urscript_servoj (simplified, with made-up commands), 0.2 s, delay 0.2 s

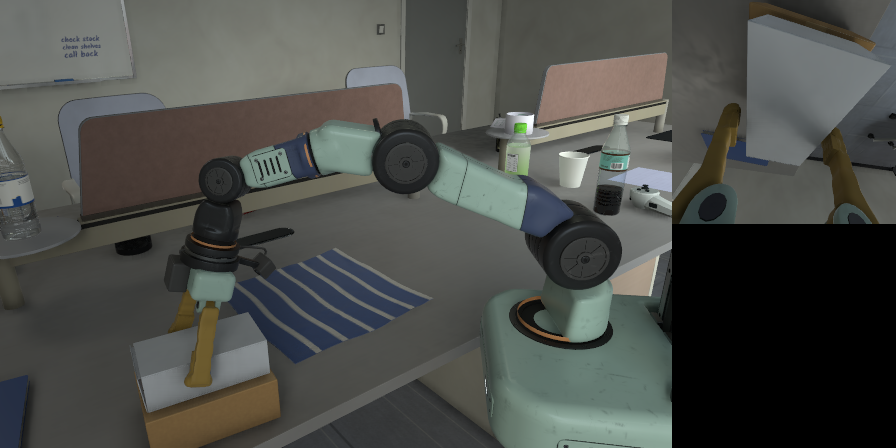R joints -8 53 52 11 59 -34, 510 96 100, 26 19 -95, -61 79 0, 100. Torso joints 618. Camera 212 584 471, 19 -91 -36, -98 -19 -4
servoj([-0.1322, 0.9249, 0.9060, 0.1848, 1.0293, -0.5950])
rq_move(0)
set_torso([0.618])

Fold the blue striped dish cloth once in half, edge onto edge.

servoj([-0.0880, 0.7510, 1.0190, 0.1425, 1.1176, -0.4135])
